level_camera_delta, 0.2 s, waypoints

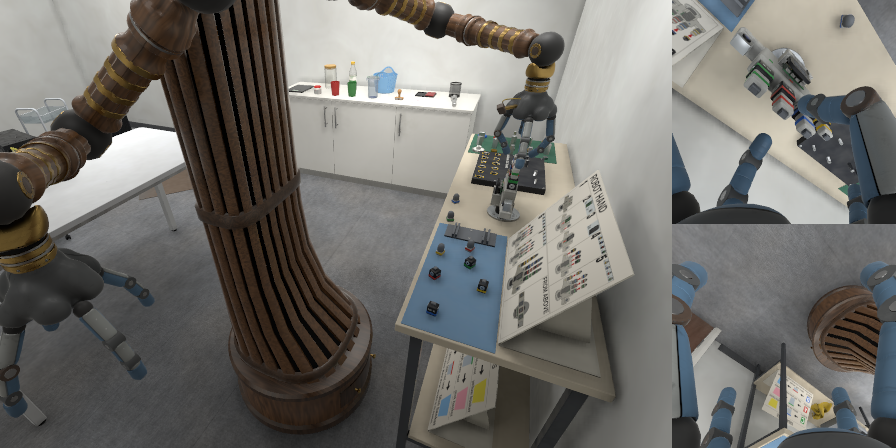R -417 468 359, 0 100 0, 43 0 90, 195, tips 0 -110 179, 109 0 179, 0 109 179, -109 0 179. L 552 437 1017, 2 100 0, -91 1 42, 49, tips 0 34 179, 140 0 161, 0 -35 179, -139 0 161. Base. Camera 1448, -2 56 83, 100 3 0

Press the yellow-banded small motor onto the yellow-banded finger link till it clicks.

R500500500t500500500i500500500m500500500r500500500 L500496500500500500494t500496500i466500517m500504500r533500518 B500500500
